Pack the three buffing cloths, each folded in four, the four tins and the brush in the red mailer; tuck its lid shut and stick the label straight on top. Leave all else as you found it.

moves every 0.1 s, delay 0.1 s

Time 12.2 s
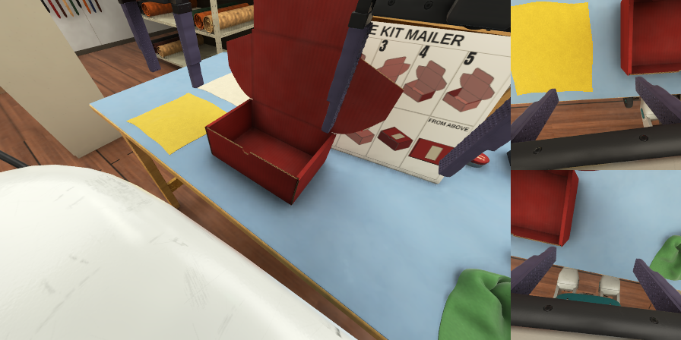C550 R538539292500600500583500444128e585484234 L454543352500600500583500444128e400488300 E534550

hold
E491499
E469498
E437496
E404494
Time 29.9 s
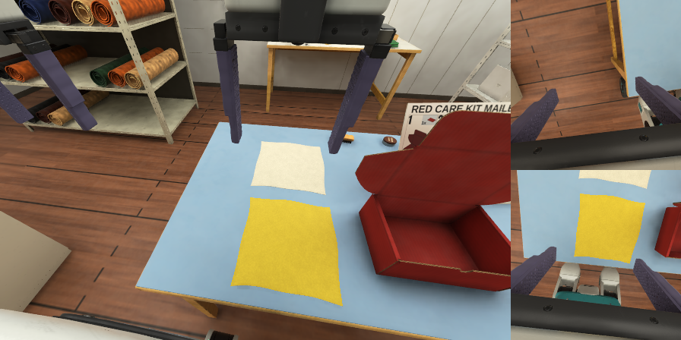C549 R499540303500600500600500496128e569484278 L396544310500600500600500496128e376488238 E503548

hold
hold
hold
hold
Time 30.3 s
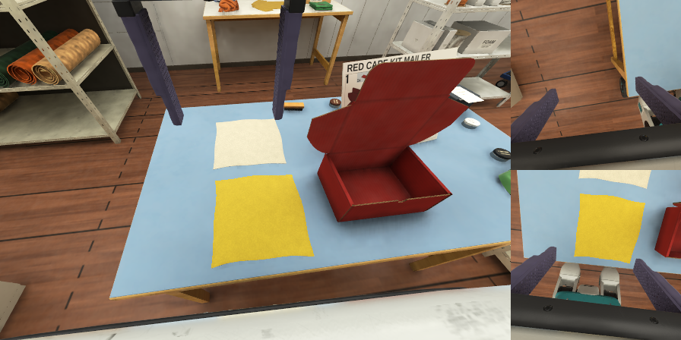C552 R488538303500600500599500510128e561483289 L385543295500600500599500510128e376487221 E494552

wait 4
L499501499
L497502496500499499500
L494504493
L493507491500498498500e494508489
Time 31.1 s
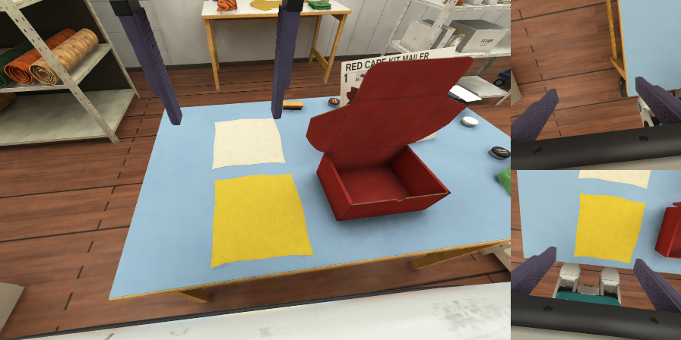C552 R488538303500600500599500510128e561483289 L383544293501600500599499511128e375489220 E494552

L492510489501497497500e493510487
L492512487501498497500e492513485
L493515485500498496500e491517485
L495518485500499495500e489521485
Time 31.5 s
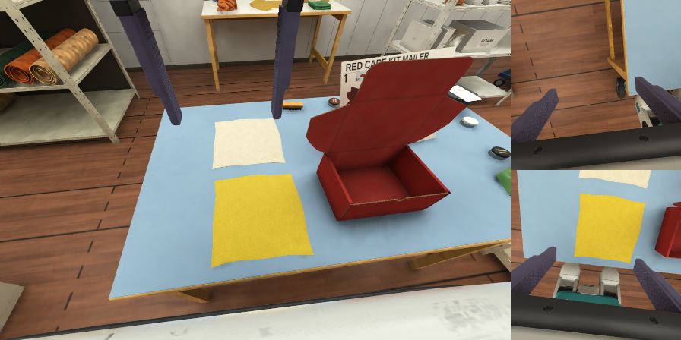C552 R488538303500600500599500510128e561483289 L380549288506600501599494515128e371494213 E494552

L498521486500500494500e489524485
L503524487500501493500e489527487
L509527488500502492500
L514529491500504492500
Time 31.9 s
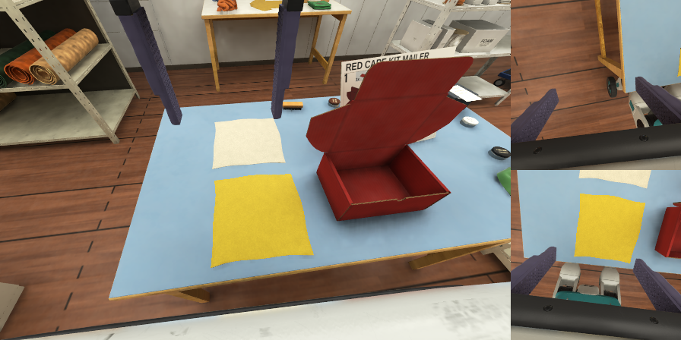C552 R488538303500600500599500510128e561483289 L381559282517599502598483513128e366507207 E494552

L520529495500506492500e491533499
L527528498500508492500e491537504
L533526500501510493500e492538509
L538524503501513494500e494536515
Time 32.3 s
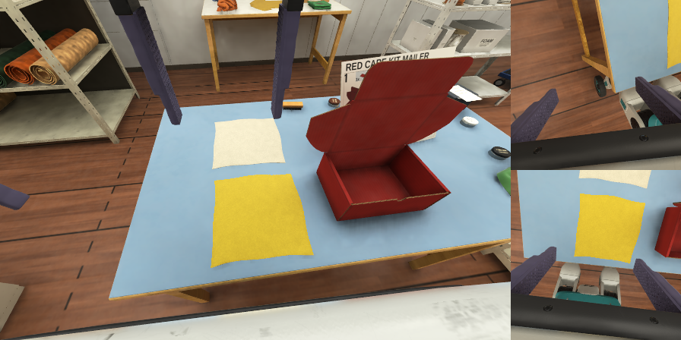C552 R488538303500600500599500510128e561483289 L393572281529596500596471502128e362523208 E494552

L543520505502515494500
Re499500500 L546517506502517495500e498531526
L547513506503518497500e500526532
L548509505504519499500e503519536
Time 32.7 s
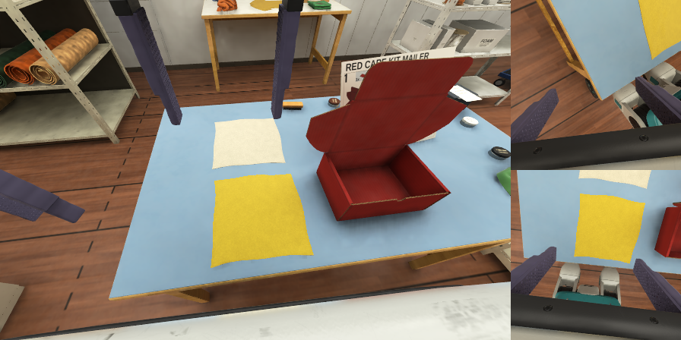C552 R488538303500600500599500510128e561483289 L412579284534594496591466477128e361536220 E494552

L547506503504520500500e504514535
L543503501505521502500e506507536
L539502499505520503500e508502536
L535501497505519504500e509496534
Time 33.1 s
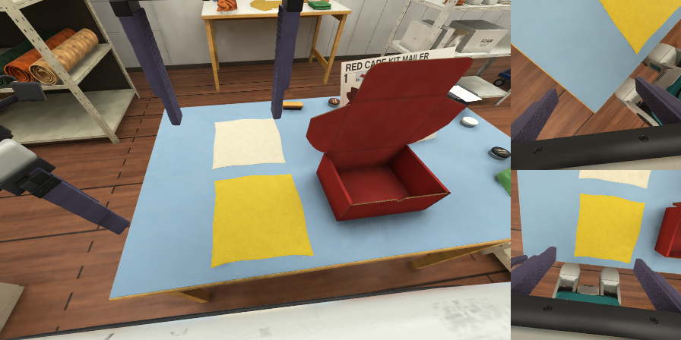C552 R488538303500600500599500510128e561483289 L431581284529595492580471448128e364540236 E494552

L530501496506519506500e510493533
L525501496506518507500e511489531
L520500495505516507500e513488529
L515500495505514507500e512485524
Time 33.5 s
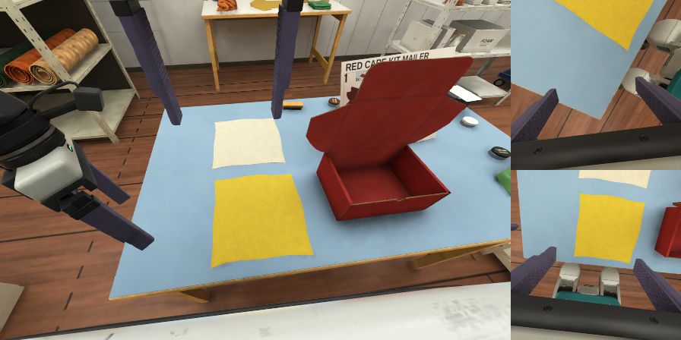C552 R488539303500600500599500510128e561483289 L443582282516598493565484426128e369536251 E494552

L511501495504513507500e510486521
L508501496504511507500e510485517
L505500497503509506500e509488514
L504500498503508505500e508488511
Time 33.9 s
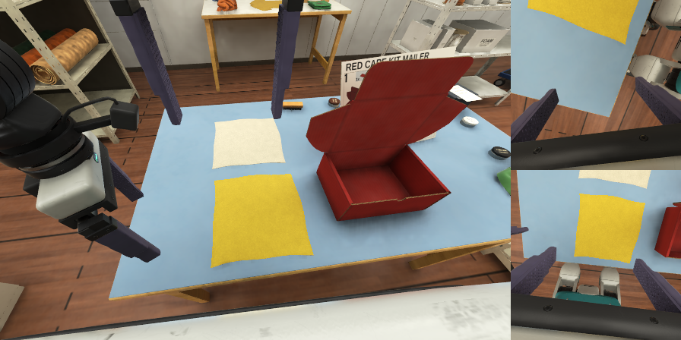C552 R488538303500600500599500510128e561483289 L446582280505600498552496415128e374529259 E494552

L502500498502506504500e506491508
L501500498501504503500
L500500499501502501500
hold
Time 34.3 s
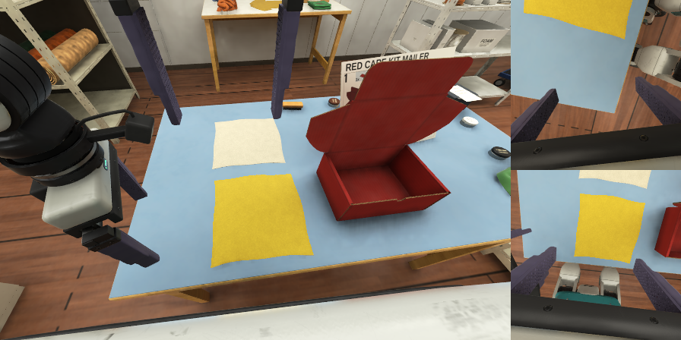C552 R488538303500600500599500510128e561483289 L447582280500600500547500412128e375527261 E494552

hold
R501501500500501500495 L501501500500500500495
R503502500500503500490 L502502500500500500490
R506505500500505500500 L502502500
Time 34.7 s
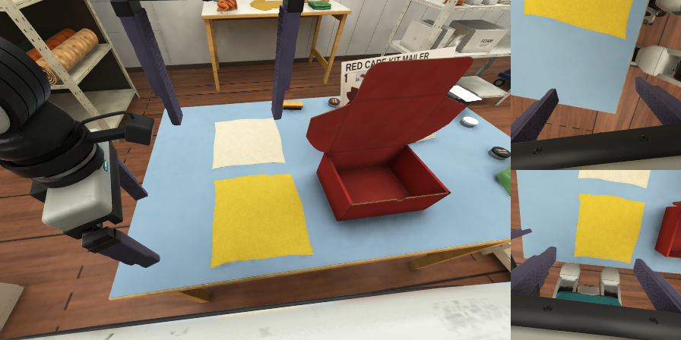C552 R488539303500600500600500508118e561483289 L447582280500600500547500411125e376527261 E494552

R508507500500507500495 L503503500500501500488
R510509500500509500500 L504504500500502500500
R511510500500511500495 L505505499500502500495
R513512499500513500500 L506505499500502500500
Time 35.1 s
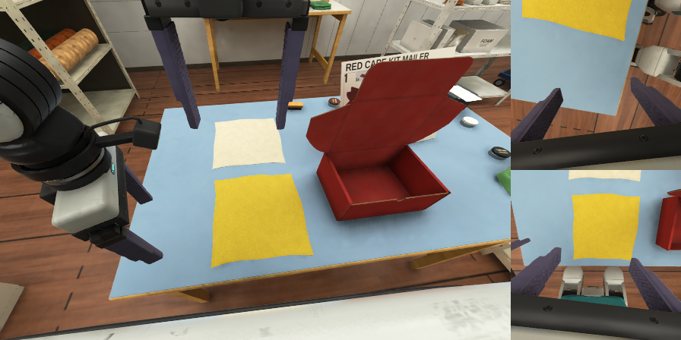C552 R493542303500600500600500495108e566484289 L449584280500600500545500410108e377528263 E494552

R515514499500514500495 L507506500500502500495
R517516499500516500500 L508507500500502500500
R517517499500517500495 L508508500500502500495
R517518499499517500500e517500496 L508508499500503500500
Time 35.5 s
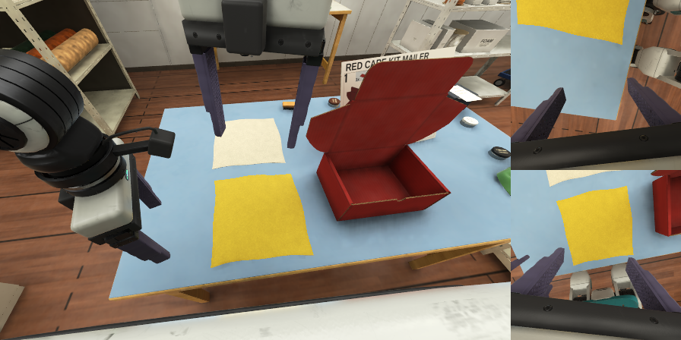C552 R500549302500600500596500471098e574485288 L452587280500600500542500409098e379529266 E494552

R517519498499517500495 L509509499500503500495
R517520498500518500500 L509509499500503500500
R517521498500518500495 L509509500500503500495
R516522497500518500500 L510510500500503500500
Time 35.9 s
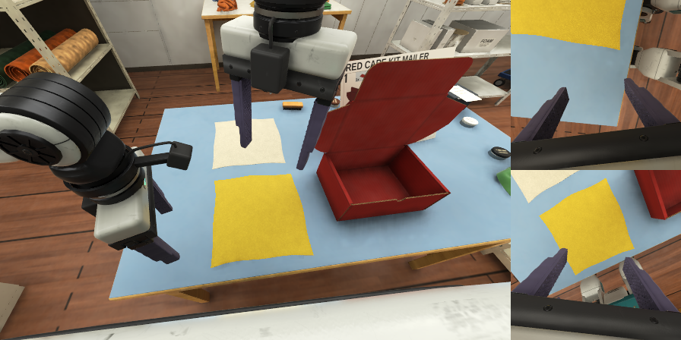C552 R507558301500600500585500447088e581486287 L456591279500600500537500407088e382531270 E494552

R515522497500518500495 L510510499500504500495
R514522497500517500500 L510510499500504499500
R513523496500516500494e509502497 L510510500500503499494
R511524495500515500500e506501497 L510510499500503500500e509502509
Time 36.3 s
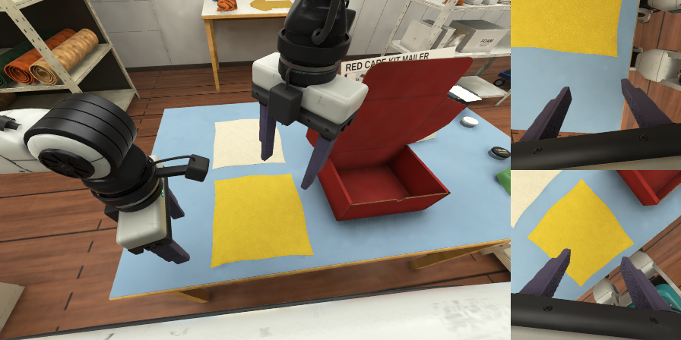C552 R513569300500600500568500426077e586487286 L461596279500600500532500405077e386534273 E494552

R509525494500514500492e504502499 L511510499500503500492
R509530491500514500500 L513512499500504500500
R510536488500515500492 L515515499500505500492
R510542485500516500500 L517518499500505500500
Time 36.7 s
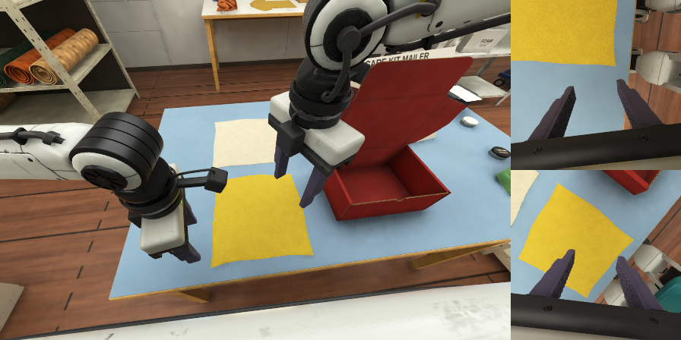C552 R518582296500600500549500413061e588489286 L466601279500600500527500404061e391536278 E494552

R509545482500516500492e494506508 L518519499500505500491
R508546481500516500500e489506510 L518519498500505500500
R508545481500515500491e488511512 L517519498501505499492
R508541482500513500500e494522516 L516517499501505499500
